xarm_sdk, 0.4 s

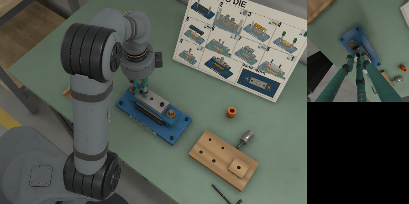R 470 3 125, 0 0 -100, 99 17 0, 20. Camera 111 -365 970, 36 32 -88, 61 -79 -4
arm.set_servo_cartesian([469.8, 2.5, 124.7, -179.9, 0.1, 99.9])
arm.set_gripper_position(132)

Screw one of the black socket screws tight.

arm.set_servo_cartesian([469.9, 2.5, 124.7, -179.9, 0.2, 154.8])
